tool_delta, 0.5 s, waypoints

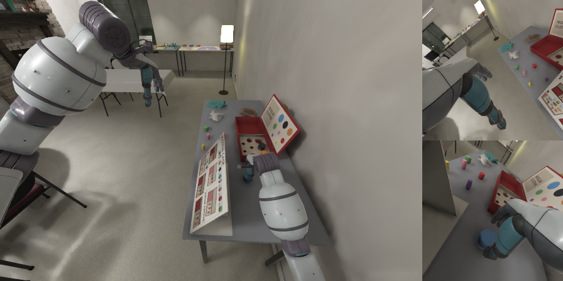R 216 666 477, 0 100 0, 15 0 99, 74, tips 21 11 153, 30 106 155, 5 106 154. L -236 245 566, 0 100 0, -5 0 -100, 119, tips 21 13 152, 30 -130 154, 6 -130 154. Base. Head 3 41. Camera 741, 0 66 75, 100 0 0

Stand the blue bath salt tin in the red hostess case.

R501500530500500500498t500501500i500498500m500498500 L500500500 B500500500
